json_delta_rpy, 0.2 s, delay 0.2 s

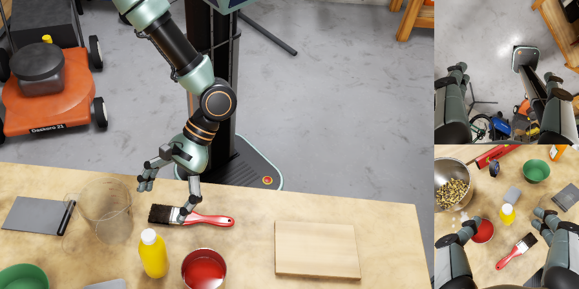R 462 -555 247, 10 -65 -75, -99 -17 2, 88, tips 0 -53 146, 12 53 147, -12 52 147. L 314 326 368, 0 0 -100, 0 -100 0, 126, tips 0 75 145, 12 -74 147, -12 -74 147. Camera 884 -741 969, -50 39 -77, 61 79 0

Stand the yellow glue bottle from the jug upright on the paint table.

{"right": {"grip": 0.71}}
